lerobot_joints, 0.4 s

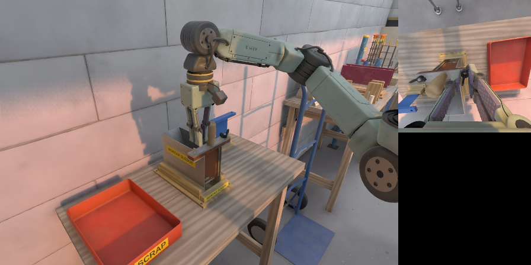R joints 36 112 -71 104 -64 102 -98, 635 162 243, 0 0 -100, 12 99 0, 15. Torso joints 617. Base. Camera 251 545 527, 64 -63 -45, -70 -71 0
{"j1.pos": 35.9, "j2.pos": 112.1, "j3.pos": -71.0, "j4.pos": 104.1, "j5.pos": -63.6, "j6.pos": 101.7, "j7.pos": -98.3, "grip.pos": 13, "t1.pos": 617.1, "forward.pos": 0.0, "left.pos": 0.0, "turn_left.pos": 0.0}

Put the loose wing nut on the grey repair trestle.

{"j1.pos": 41.3, "j2.pos": 112.3, "j3.pos": -70.4, "j4.pos": 120.1, "j5.pos": -60.8, "j6.pos": 94.8, "j7.pos": -55.2, "grip.pos": 6, "t1.pos": 617.3, "forward.pos": 0.0, "left.pos": -0.2, "turn_left.pos": 0.0}
